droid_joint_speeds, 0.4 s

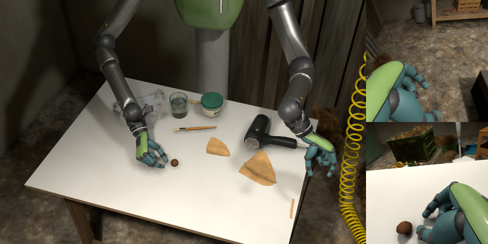R joints 41 31 -73 74 33 -8 83, 610 -35 15, 9 78 -62, 100 -8 4, 6, tips 15 31 123, 16 60 124, 7 44 66, -10 42 59, -21 41 54. L joints 31 30 -11 82 -11 -90 110, 631 506 157, 51 10 -85, 20 -98 0, 26, tips 15 -19 124, 15 -76 125, 7 -44 74, -10 -40 66, -21 -40 59. Camera 1560 391 1287, -66 -23 -72, -29 96 -5

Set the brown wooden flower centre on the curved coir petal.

[0.00, 0.00, 0.00, 0.00, 0.00, 0.00, 0.00, 0.88, 0.000, -0.011, 0.003, -0.003, 0.014, 0.003, -0.002, -0.001, 0.016, 0.000, -0.002, 0.016, 0.000, -0.003, 0.017, 0.00, 0.00, 0.00, 0.00, 0.00, 0.00, 0.00, 0.73, 0.000, 0.000, 0.000, 0.000, 0.000, 0.000, 0.000, 0.000, 0.000, 0.000, 0.000, 0.000, 0.000, 0.000, 0.000]
